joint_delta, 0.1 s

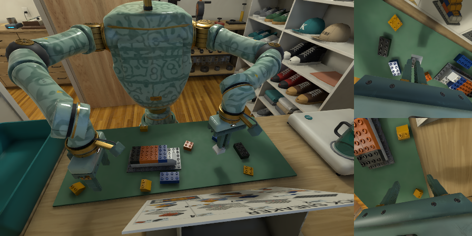R joints 105 23 -107 67 -107 94 -71, 602 -164 935, 0 0 -100, 100 -8 0, 71. L joints 94 41 -88 93 121 -108 -81, 534 221 937, 0 0 -100, 23 -97 0, 8. Torso joints 292. Base. Camera 880 21 1366, -75 9 -65, 12 99 0

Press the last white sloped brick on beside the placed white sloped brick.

R500500500501500500501500 L519490483502517506605492
